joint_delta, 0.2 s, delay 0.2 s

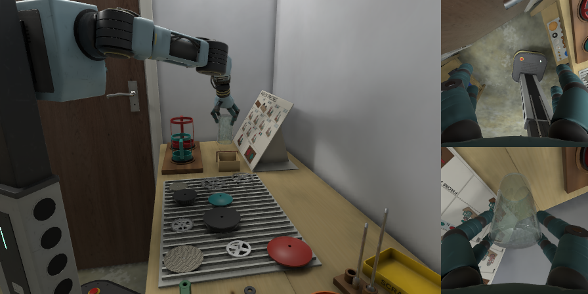R joints 76 36 -90 60 -102 54 115, 675 -258 915, 40 8 -91, -5 100 7, 56, tips 19 -35 131, 19 37 131, -19 39 131, -19 -37 131. L joints 117 66 -97 120 -72 99 -28, 393 244 1144, 0 0 -100, 11 -99 0, 112, tips 19 66 131, 19 -66 131, -19 -66 131, -19 66 131. Torso joints 759. Base. Camera -480 -759 1201, 86 40 -32, 42 -91 -1

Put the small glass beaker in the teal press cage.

R543587580614687576596485t499520496i500466491m500465491r500532491 L504574494529484516541500 B500500500
